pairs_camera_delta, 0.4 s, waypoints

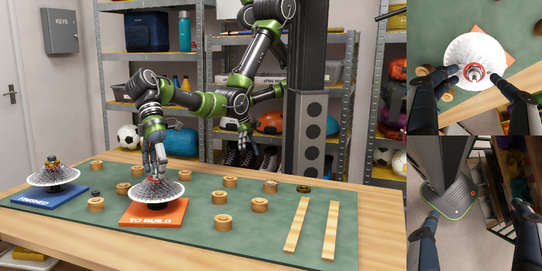R 228 72 1774, 10 93 -34, -59 -22 -77, 126, tips 0 -75 146, 12 74 147, -12 74 147. L -128 95 977, 2 97 26, 45 22 -86, 56, tips 0 37 145, 12 -36 147, -12 -36 147. Base. Camera 1352, -2 -97 -24

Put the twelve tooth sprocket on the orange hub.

R: position x=+0 y=+0 z=+0 rotation rx=+0.0 ry=+0.0 rz=+0.1 index index_x=+0 index_y=+0 index_z=+0 middle middle_x=+0 middle_y=+0 middle_z=+0 | L: position x=+153 y=-24 z=+50 rotation rx=-0.2 ry=+0.3 rz=+0.4 grip=+1 thumb thumb_x=+0 thumb_y=+1 thumb_z=+0 index index_x=+0 index_y=-1 index_z=+0 middle middle_x=+0 middle_y=-1 middle_z=+0 | base forward=+0 left=+0 turn_left=+0.0
